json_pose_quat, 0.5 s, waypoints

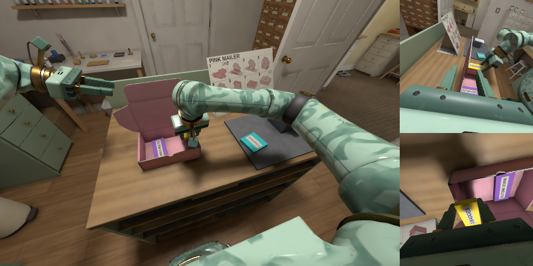R 488 -93 974, 31 0 -95, -3 100 -1, 49. L 609 126 1138, 1 -94 -34, -100 -2 3, 44. Base. Head -18 47. Camera 152 -25 1349, 65 -21 -73, -31 -95 0
{"right": {"position": [0.488, -0.093, 0.974], "rotation": [0.159, -0.017, 0.987, -0.004], "gripper": 0.049}, "left": {"position": [0.609, 0.126, 1.138], "rotation": [0.410, 0.593, -0.565, 0.401], "gripper": 0.044}, "base": [0.000, 0.000, 0.000], "head": [-0.316, 0.820]}

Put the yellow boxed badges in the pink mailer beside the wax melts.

{"right": {"position": [0.498, -0.050, 0.886], "rotation": [0.161, -0.015, 0.987, 0.004], "gripper": 0.045}}
